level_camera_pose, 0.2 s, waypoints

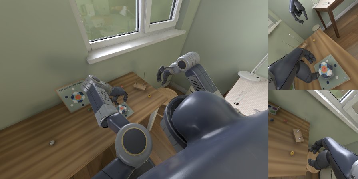R 183 404 461, 0 100 0, -30 0 95, 23, tips 15 28 125, 24 66 125, 7 66 125, -10 40 66, -21 39 59. L -87 479 348, 2 100 0, -80 2 -60, 37, tips 15 -20 124, 24 -72 126, 6 -72 126, -10 -41 66, -21 -39 60. Base. Camera 1327, 0 72 69, 100 0 0
R546601365500600500470500595023t500500500i500500500m500500500r500500500l500500500 L478620337502600500420502440037t500500500i500500500m500500500r500500500l500500500 B500500500

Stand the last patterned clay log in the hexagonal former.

Rt500499500l500501499 L475610335502600500420502440036t500498500l500500499
